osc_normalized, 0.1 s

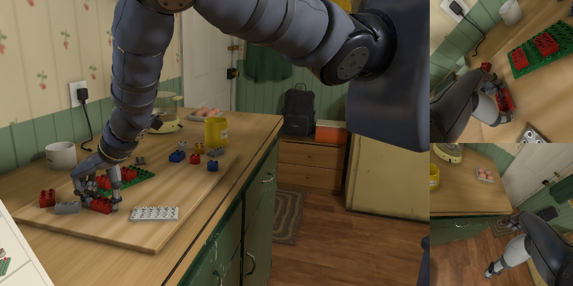R 464 -208 252, 0 0 -100, 100 0 0, 96, tips 15 -12 123, 21 106 124, 4 106 125, -13 107 122, -28 104 102. L 336 583 32, 0 0 -100, -83 -56 0, 45, tips 15 -15 124, 24 -75 126, 6 -75 125, -10 -40 66, -22 -39 60. Base. Camera -374 703 390, 83 -46 -31, -49 -87 0

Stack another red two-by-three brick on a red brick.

[0.000, 0.000, 0.000, 0.000, 0.000, 0.000, -1.00, 0.000, 0.000, 0.000, 0.000, 0.000, 0.000, 0.000, 0.000, 0.000, 0.000, 0.000, 0.000, 0.000, 0.000, 0.000, 0.006, -0.006, 0.037, 0.000, 0.000, 0.000, 0.42, 0.006, -0.086, -0.025, 0.000, 0.040, -0.012, 0.001, 0.033, -0.012, 0.001, 0.002, -0.015, 0.004, 0.002, -0.014, 0.000, 0.000, 0.000]
